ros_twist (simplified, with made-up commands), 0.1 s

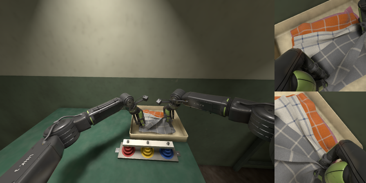R 602 -185 855, -25 -8 -97, 96 14 -26, 0, tips 16 46 123, 23 53 126, 8 52 126, -12 47 122, -27 49 109. L 570 -20 848, -38 -35 -86, -93 16 34, 0, tips 15 -41 124, 22 -51 126, 8 -51 126, -12 -47 122, -27 -49 110. Base. Camera 116 3 1308, 90 4 -44, 4 -100 0

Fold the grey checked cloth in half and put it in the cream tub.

right_twist: {linear: {x: 0.000, y: 0.000, z: 0.000}, angular: {x: 0.00, y: 0.00, z: 0.00}}
right_gripper: {position: 0.000}
right_thumb: {thumb_x: 0.000, thumb_y: 0.000, thumb_z: 0.000}
right_index: {index_x: 0.000, index_y: 0.000, index_z: 0.000}
right_middle: {middle_x: 0.000, middle_y: 0.000, middle_z: 0.000}
right_ring: {ring_x: 0.000, ring_y: 0.000, ring_z: 0.000}
right_little: {little_x: 0.000, little_y: 0.000, little_z: 0.000}
left_twist: {linear: {x: 0.000, y: 0.000, z: 0.000}, angular: {x: 0.00, y: 0.00, z: 0.00}}
left_gripper: {position: 0.000}
left_thumb: {thumb_x: 0.000, thumb_y: 0.000, thumb_z: 0.000}
left_index: {index_x: 0.000, index_y: 0.000, index_z: 0.000}
left_middle: {middle_x: 0.000, middle_y: 0.000, middle_z: 0.000}
left_ring: {ring_x: 0.000, ring_y: 0.000, ring_z: 0.000}
left_little: {little_x: 0.000, little_y: 0.000, little_z: 0.000}
cmd_vel: {linear: {x: 0.000, y: 0.000}, angular: {z: 0.00}}
